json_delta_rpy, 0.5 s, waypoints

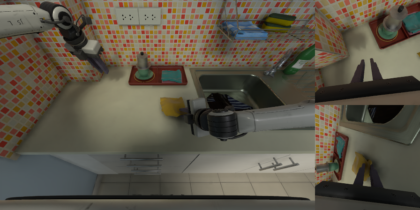R 463 -121 32, 66 16 -73, -71 -17 -68, 18. L 654 278 135, 33 -9 -94, -25 -97 1, 22. Base. Head 0 50. Camera 147 0 470, 64 0 -77, 0 -100 0

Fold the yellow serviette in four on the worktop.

{"right": {"position": {"x": -18.9, "y": -1.6, "z": 26.7}, "rotation": {"roll": -1.9, "pitch": 8.1, "yaw": -1.5}, "grip": 0.23}, "base": {"forward": 0.0, "left": -0.1, "turn_left": 0.0}}
